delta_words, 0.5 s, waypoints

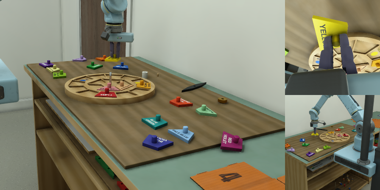R -104 271 1343, 0 100 1, 100 0 -6, 11. Base. Camera 1126, 1 31 95, 100 -4 0

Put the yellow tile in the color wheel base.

R right 30 near 43 cw 40 close 11
